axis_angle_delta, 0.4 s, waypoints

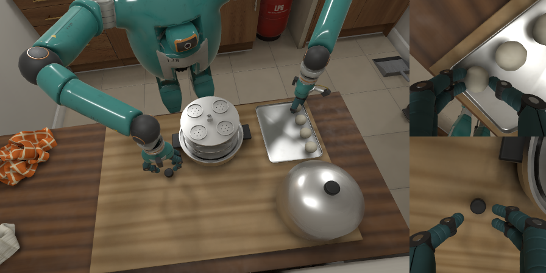R 542 -170 81, 0 0 -100, 0 100 0, 41, tips 0 -30 146, 12 29 147, -12 28 147. L 427 359 39, 0 0 -100, 65 -76 0, 30, tips 0 23 145, 12 -24 147, -12 -24 146. Base. Camera 887 -83 805, -50 8 -86, 27 96 -7

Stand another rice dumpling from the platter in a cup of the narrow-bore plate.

right position: 0.0 0.0 0.1; thumb: 0.0 0.0 0.0; index: 0.0 0.0 0.0; middle: 0.0 0.0 0.0
left position: 0.0 -0.9 3.6; rotation: 0.05 -0.13 -0.99 0.2; gripper: 1.6; thumb: 0.0 -0.3 -0.1; index: 0.0 0.3 -0.1; middle: 0.0 0.2 0.0
